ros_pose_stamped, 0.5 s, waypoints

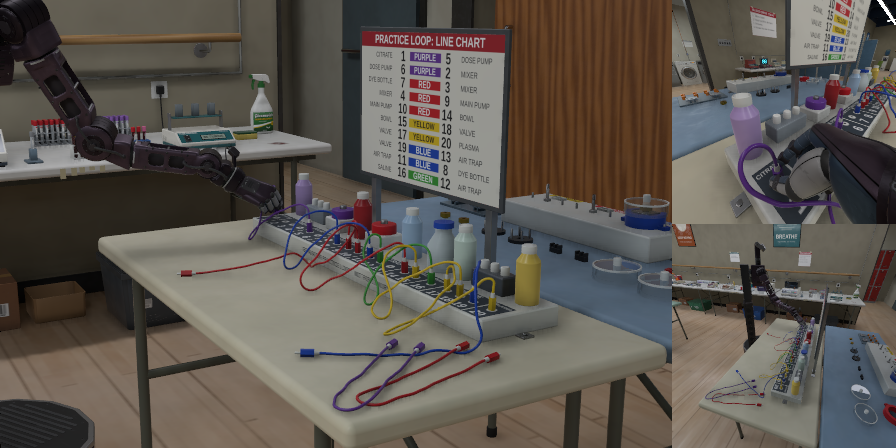R 477 -541 64, 66 -5 -75, -3 -100 4, 0, tips 13 30 104, 18 47 106, 5 37 55, -8 34 50, -18 33 44. Base. Camera -1325 -1784 526, 84 50 -22, 51 -86 0
pose: {position: {x: 0.4773, y: -0.5414, z: 0.0636}, orientation: {x: 0.936, y: -0.008, z: 0.351, w: 0.023}}
gripper: {position: 0.0000}
thumb: {thumb_x: 0.0128, thumb_y: 0.0296, thumb_z: 0.1044}
index: {index_x: 0.0177, index_y: 0.0475, index_z: 0.1055}
middle: {middle_x: 0.0051, middle_y: 0.0368, middle_z: 0.0552}
ring: {ring_x: -0.0079, ring_y: 0.0339, ring_z: 0.0495}
little: {little_x: -0.0177, little_y: 0.0332, little_z: 0.0442}
base: {forward: 0.0000, left: 0.0000, turn_left: 0.000}

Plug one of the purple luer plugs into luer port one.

pose: {position: {x: 0.4757, y: -0.5415, z: 0.0620}, orientation: {x: 0.923, y: -0.002, z: 0.383, w: 0.031}}
thumb: {thumb_x: 0.0188, thumb_y: 0.0587, thumb_z: 0.0894}
index: {index_x: 0.0187, index_y: 0.0205, index_z: 0.0905}
middle: {middle_x: 0.0051, middle_y: 0.0378, middle_z: 0.0532}
ring: {ring_x: -0.0088, ring_y: 0.0349, ring_z: 0.0475}
little: {little_x: -0.0179, little_y: 0.0350, little_z: 0.0427}
base: {forward: -0.0001, left: -0.0001, turn_left: 0.000}
